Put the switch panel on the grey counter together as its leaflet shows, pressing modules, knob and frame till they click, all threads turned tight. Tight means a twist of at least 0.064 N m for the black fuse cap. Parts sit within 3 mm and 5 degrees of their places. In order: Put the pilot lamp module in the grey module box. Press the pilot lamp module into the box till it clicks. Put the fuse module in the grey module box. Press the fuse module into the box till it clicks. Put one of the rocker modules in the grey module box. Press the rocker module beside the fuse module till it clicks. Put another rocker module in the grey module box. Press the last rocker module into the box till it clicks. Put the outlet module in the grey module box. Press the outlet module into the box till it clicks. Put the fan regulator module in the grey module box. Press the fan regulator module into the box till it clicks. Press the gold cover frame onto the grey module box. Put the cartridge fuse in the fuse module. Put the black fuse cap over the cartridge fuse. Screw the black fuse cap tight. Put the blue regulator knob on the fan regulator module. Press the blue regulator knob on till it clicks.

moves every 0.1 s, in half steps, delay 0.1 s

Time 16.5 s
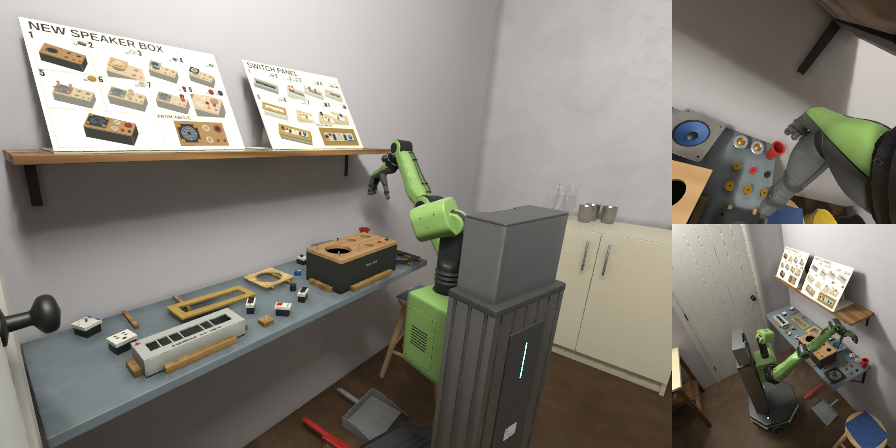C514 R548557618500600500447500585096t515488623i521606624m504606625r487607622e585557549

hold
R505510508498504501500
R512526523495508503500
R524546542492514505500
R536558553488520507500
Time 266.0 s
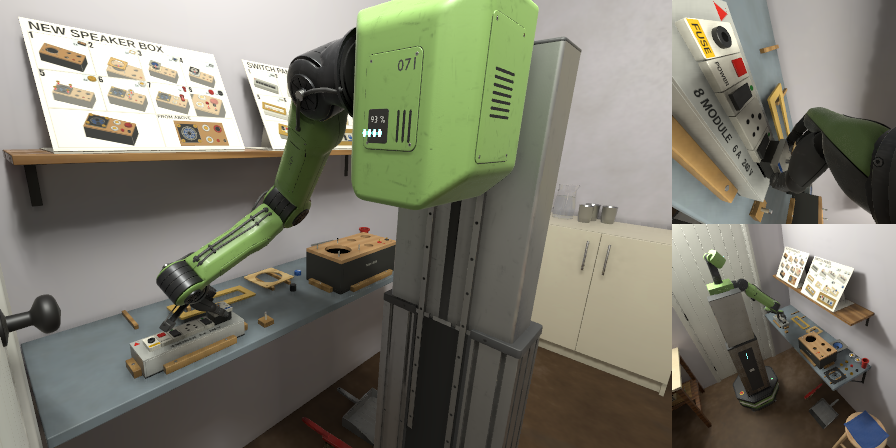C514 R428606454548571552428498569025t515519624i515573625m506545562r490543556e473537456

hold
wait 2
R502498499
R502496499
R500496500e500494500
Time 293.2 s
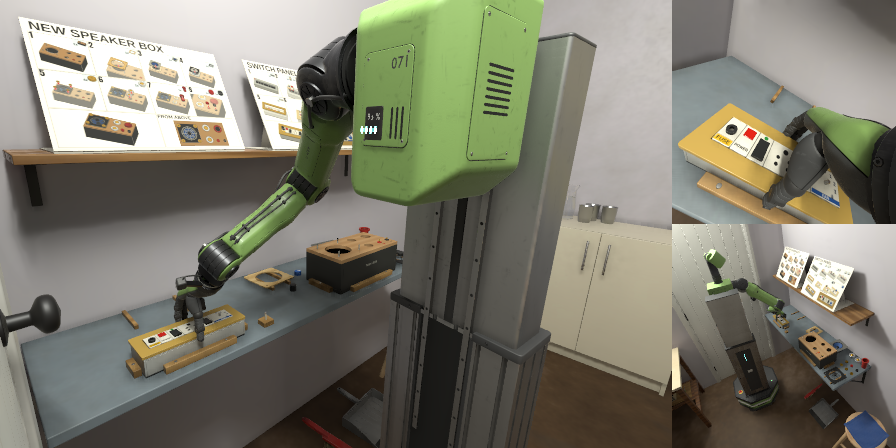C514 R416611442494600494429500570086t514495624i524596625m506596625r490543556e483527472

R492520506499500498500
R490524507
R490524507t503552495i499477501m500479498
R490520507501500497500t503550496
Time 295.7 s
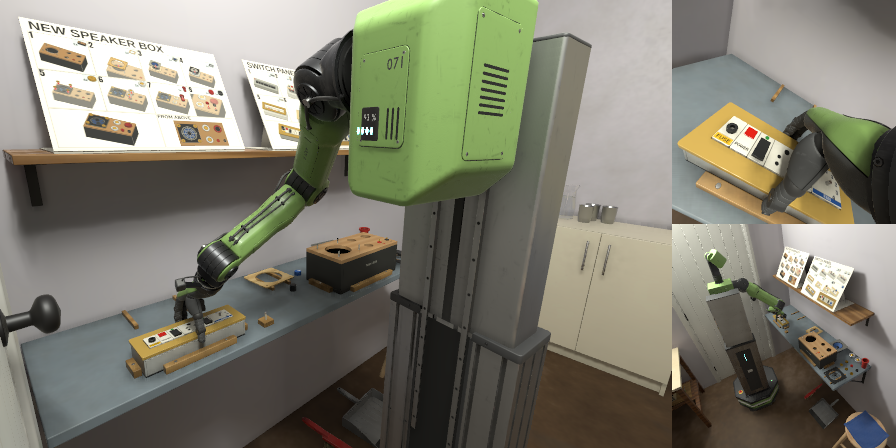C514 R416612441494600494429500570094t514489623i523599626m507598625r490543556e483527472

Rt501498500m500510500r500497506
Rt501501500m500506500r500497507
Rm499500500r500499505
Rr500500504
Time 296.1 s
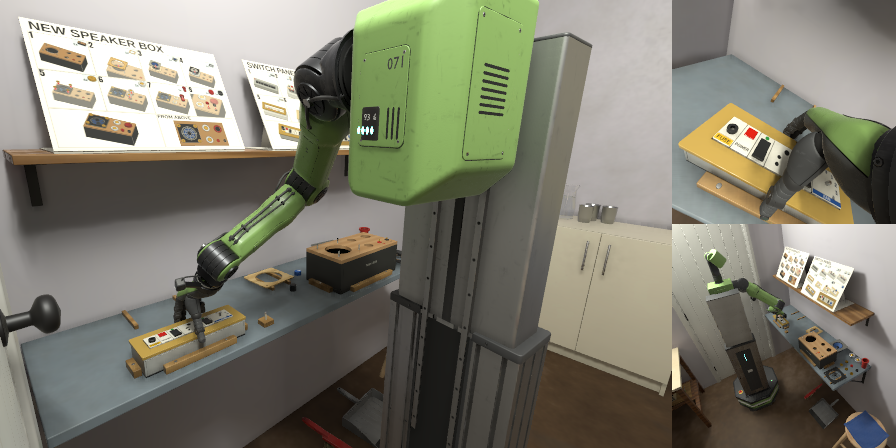C514 R415612442494600494429500570096t515488623i523605624m506607625r490540564e483527472

R502496499m500498500
R500484500e501482502
R500466500e499466503
R500454500e498454504
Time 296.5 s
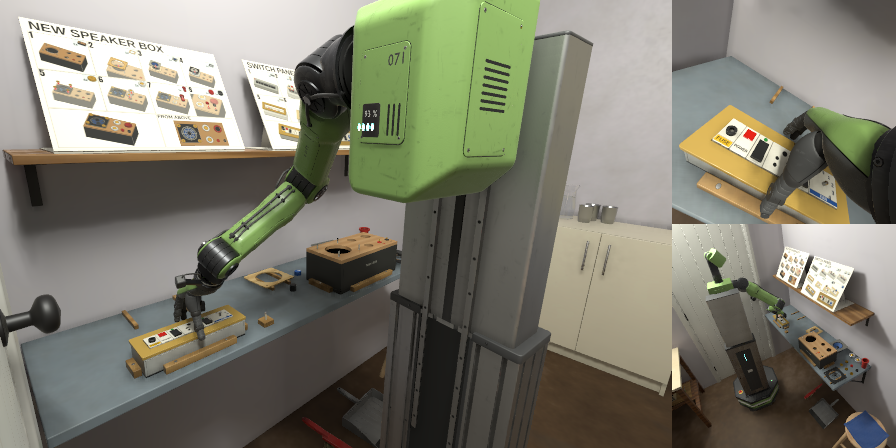C514 R416609442494600494429500570096t515489623i523605624m506605625r490540566e483526472

R500452500e498452504
R500456500e500456500
R500470500e502468496
Re502486496
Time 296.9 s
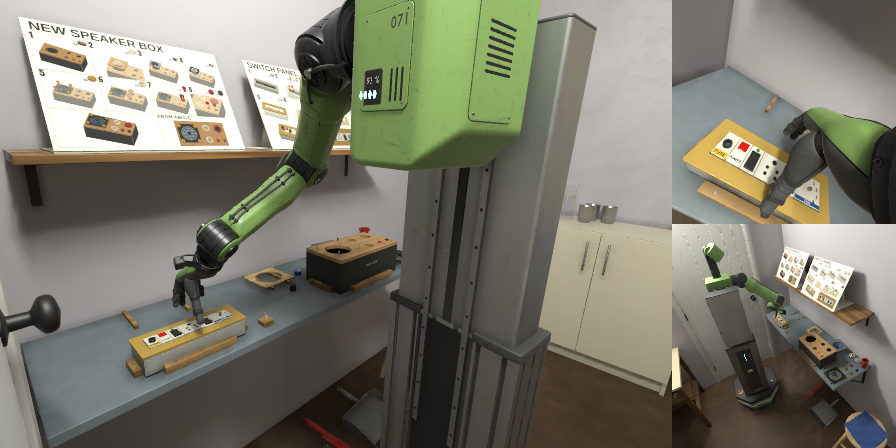C514 R416599442494600494429500570096t515489623i523605624m506605625r490540566e483516472

hold
hold
hold
hold
Rm500498500
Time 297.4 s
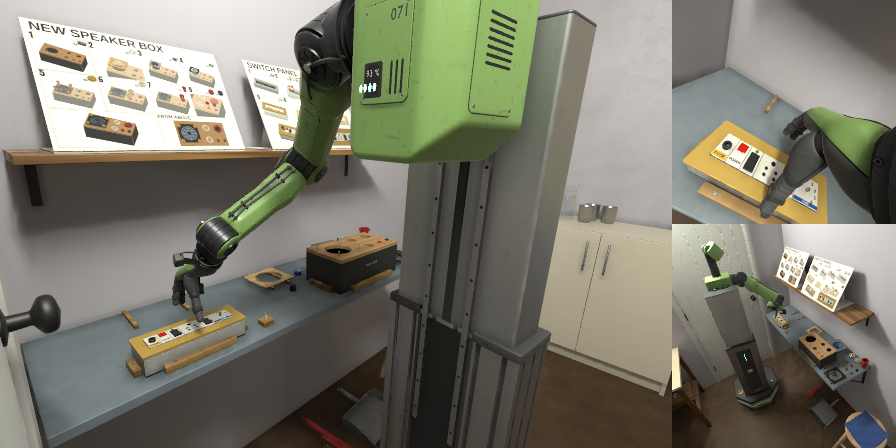C514 R416599442494600494429500570096t515489623i523605624m506605625r490540566e483514472

Ri498500500m499480499
Rt500499500i495501499m498457485
Ri493501499m499447462
Rm501463458
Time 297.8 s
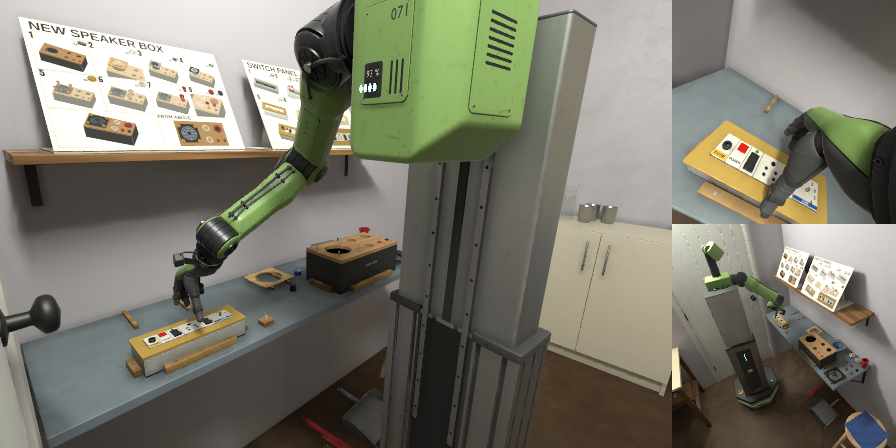C514 R416599442494600494429500570084t515488623i519605624m505569616r490540566e483514472

Rm501485471
Ri499500500
Rm501499494
Rm500500496
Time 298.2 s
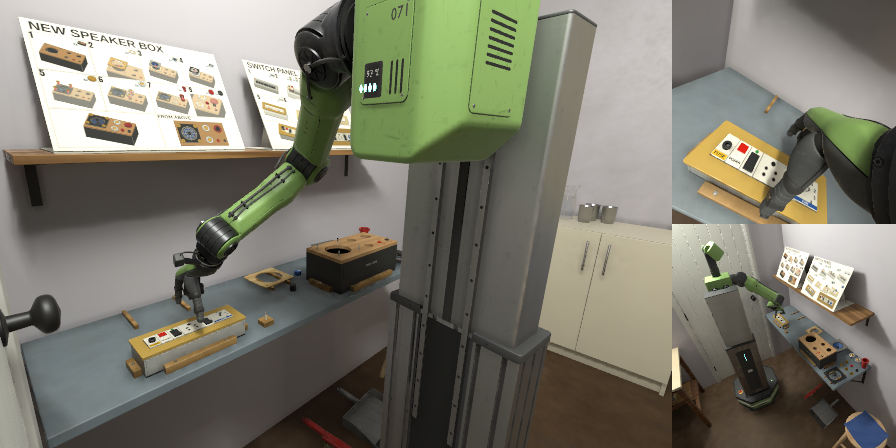C514 R416599442494600494429500570072t515488623i516606623m506544577r490540566e483514472

R507502507502502499500t500513501i499485502m500500497
R522506519507506495500t500516500i499482498
R540512533510510490500t500514497i500485495
R553518546514514488500t500511491i501487484
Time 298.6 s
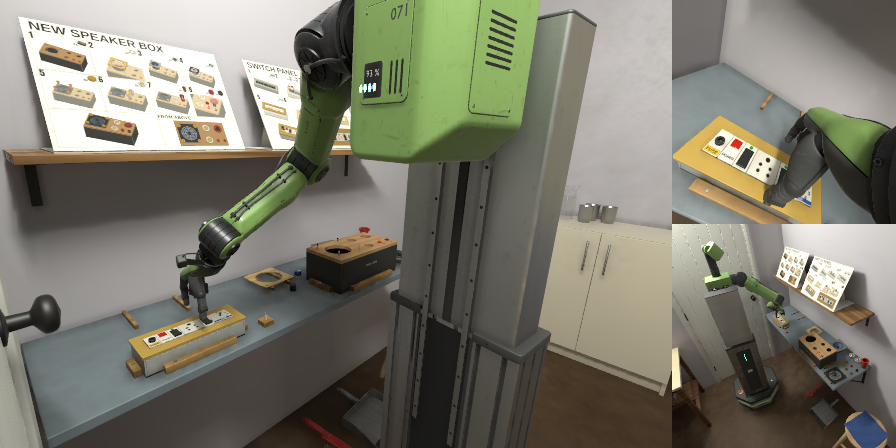C514 R419600444497600497431499572050t515502624i515589623m506544575r490540566e484514472

R562520552515516487500t501512484i501489486
R566520554517518486500t501511486i501490490
R568516553519518485500t501511491i502490497
R568512550519516485500t501510497i502489499
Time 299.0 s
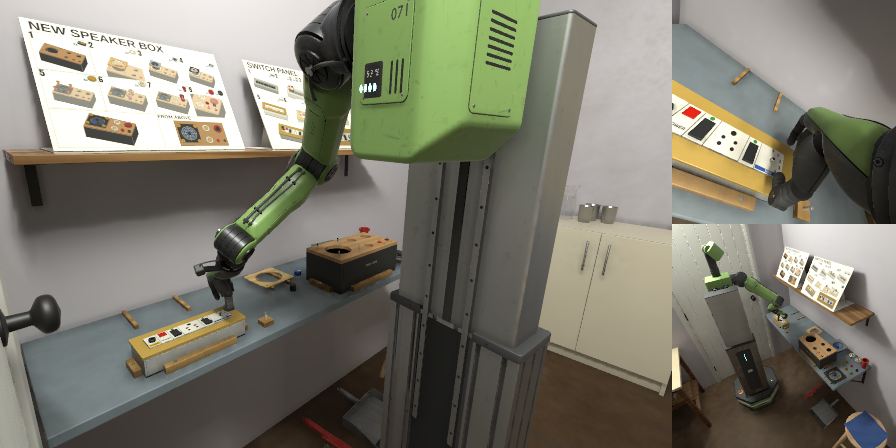C514 R435604458508599511441496581025t516518607i517572608m506544575r490540566e490514473

R567510549517516486500t501511499i501495500
R569508547517516486500t501508500i500495500
R564504544517514486500t500504500i499499500
R551500533514512488500t500499499i501493498m500500499r500500499
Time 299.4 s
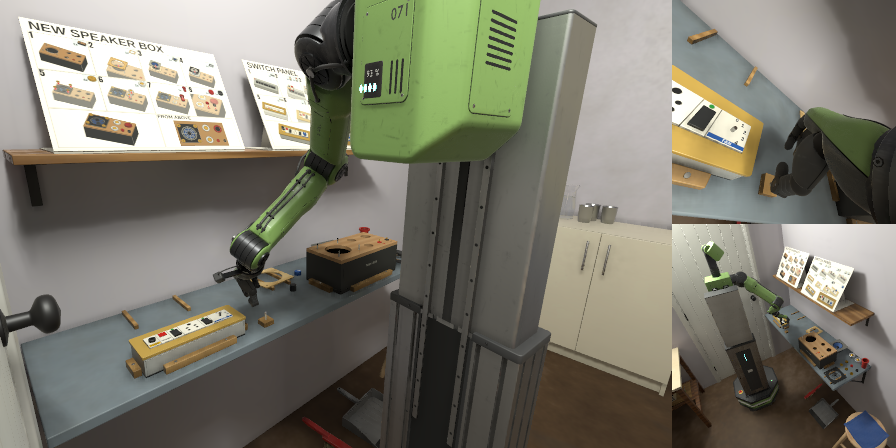C514 R448606467519596520449492586011t518529606i518566608m506544574r490540566e495514474

R534500521507508493500t500497500i500498500m501500500r500500501
R515500507503504498500t500500499i500498500m501500500r500500501
R503500501t501510497i502492497m500500498r500500498
Rt500502501i500501501m499500500r501500500
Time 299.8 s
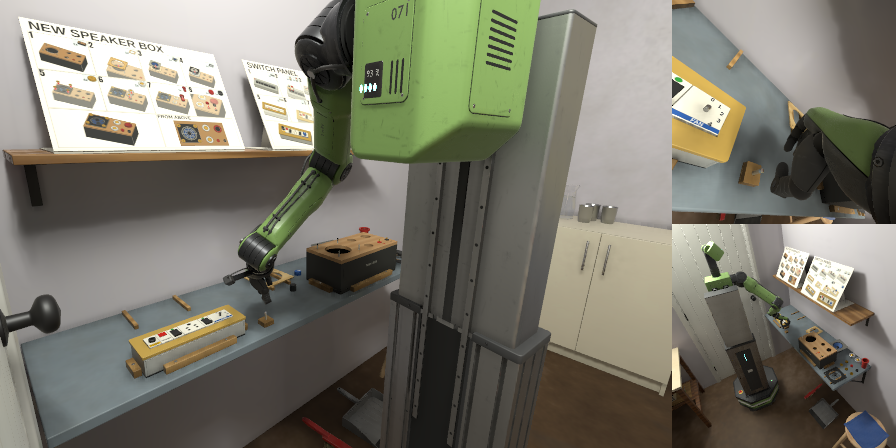C514 R454606471524594524453489588006t518530605i518560606m507544573r490540566e498514474

Rt500500501
R503496498t500497502r500500501
R511490495
R513488494
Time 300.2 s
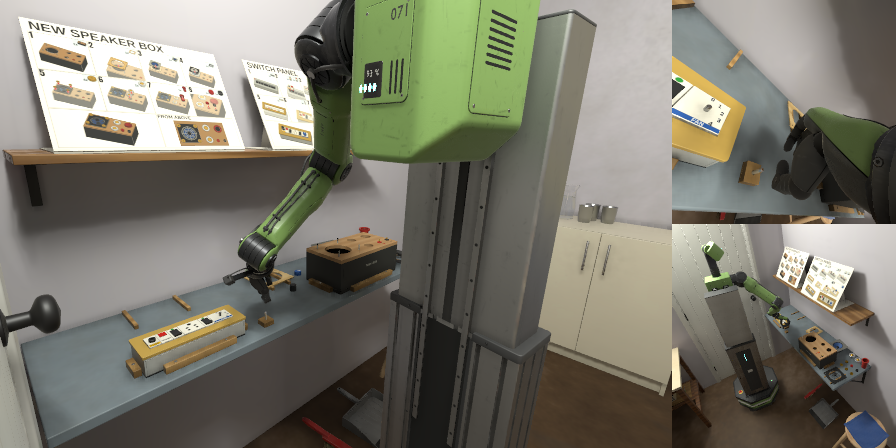C514 R455605471524594524453489588008t518530606i518563608m506543574r490540566e498513474

hold
hold
R500500500
hold
R500504500
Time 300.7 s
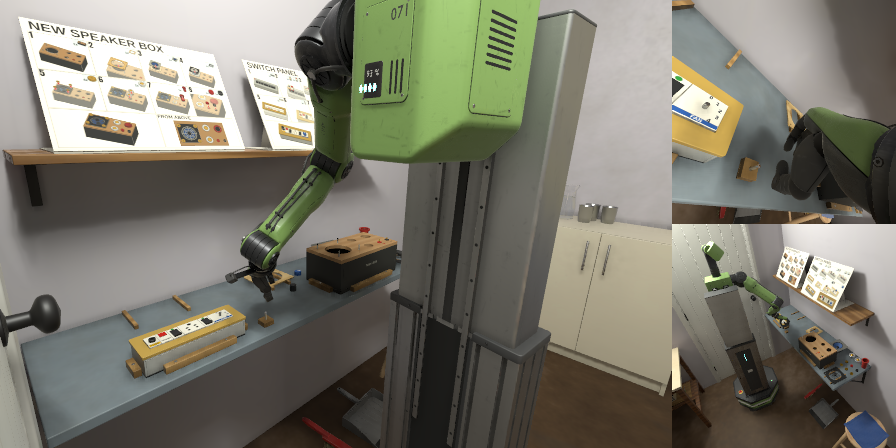C514 R456604470524594524453489588008t518530607i518563608m506543574r490540566e498513475

R500516500e501516497
R500534500e500534500
R502548499e502546499
R502552499e502550496
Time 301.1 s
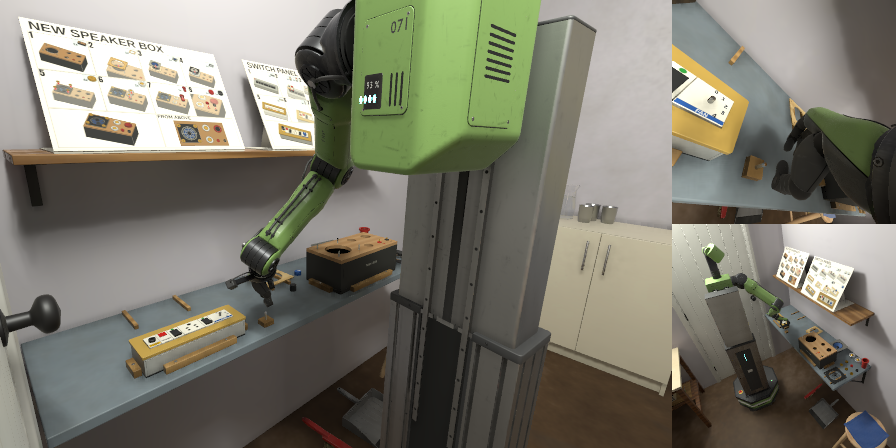C514 R456610471524594524453489588008t518530607i518563608m506543574r490540566e498519475

R502550499e501548497
R502540499e500542500
R502526499e499528503
hold
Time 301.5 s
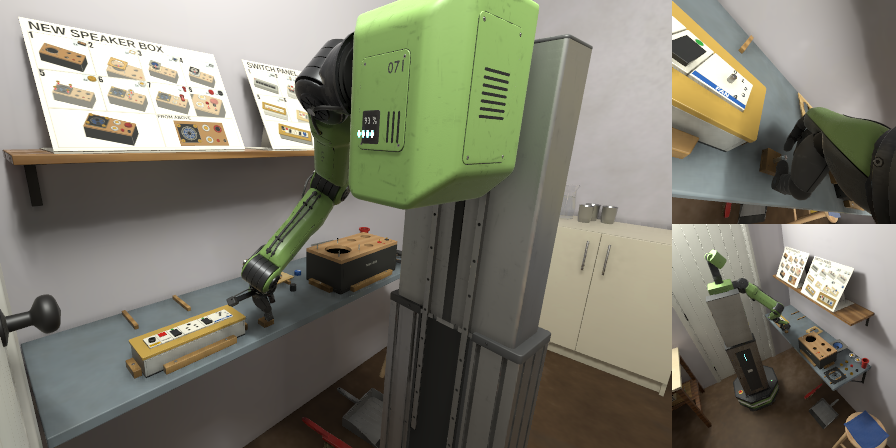C514 R456619471524594524453489588008t518530607i518563608m506543574r490540566e499527474

hold
hold
hold
Rt500503500i500497500
Rt500505500i501495500
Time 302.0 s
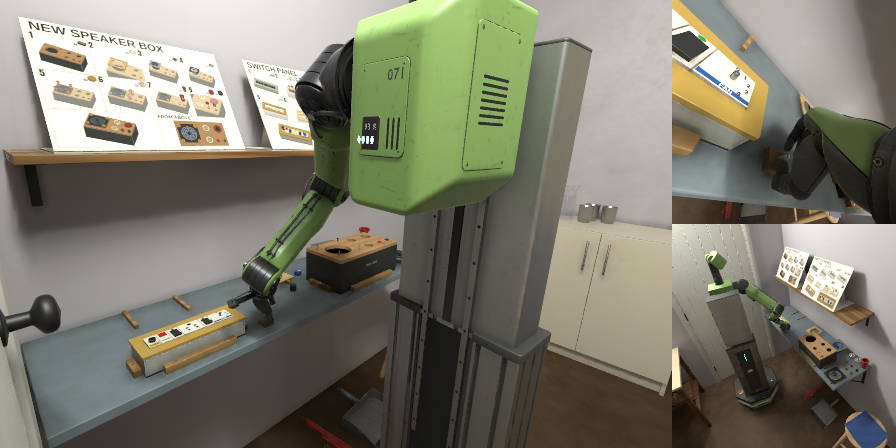C514 R456619471524594524453489588008t518530607i518563608m506543574r490540566e498528475

Ri501494500
Ri501494500
Rt500502500i500494500
Ri500494500
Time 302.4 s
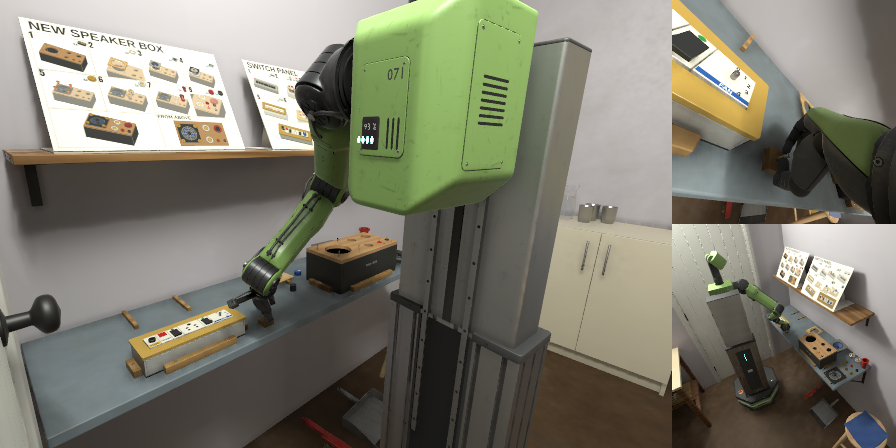C514 R456619471524594524453489588000t518535607i519556608m506543574r490540566e498528475

Rt500502500
Rt500500499i500498498
Rt500502497i501496496m500500497r500500497
Rt500503497
